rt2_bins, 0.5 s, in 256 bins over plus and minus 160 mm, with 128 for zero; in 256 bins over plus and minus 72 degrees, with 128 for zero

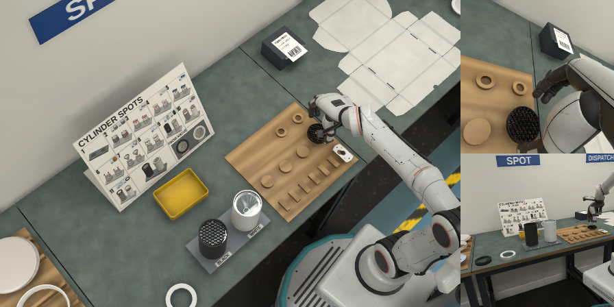R 498 -214 65, 0 -1 -100, 84 -54 1, 88, tips 21 12 177, 33 121 178, 9 121 178, -14 57 93, -30 55 85. Base. Camera 214 678 1566, 26 -36 -89, -76 -65 4

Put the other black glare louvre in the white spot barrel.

0 128 128 104 128 128 128 91 128 128 128 128 128 128 128 128 128 128 128 128 128 128 128 128 128 128
